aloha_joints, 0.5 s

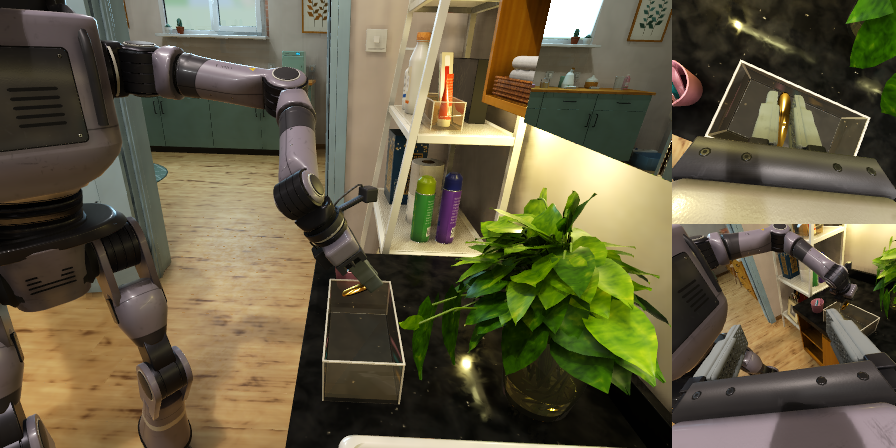R joints 52 22 -18 87 116 -96 133, 439 -92 440, -30 93 -21, 95 29 -5, 94. L joints 82 44 -108 80 -129 76 109, 557 410 145, 29 53 -80, 86 -51 -2, 17. Torso joints 383. Camera 917 -22 508, -66 63 -42, 68 73 2
[1.436, 0.764, -1.888, 1.391, -2.257, 1.320, 1.905, 0.18, 0.910, 0.376, -0.314, 1.516, 2.022, -1.673, 2.319, 1.00, 0.383]

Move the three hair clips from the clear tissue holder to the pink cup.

[1.398, 0.829, -1.942, 1.506, -2.401, 1.561, 2.229, 0.07, 0.910, 0.376, -0.314, 1.516, 2.021, -1.673, 2.320, 1.00, 0.383]
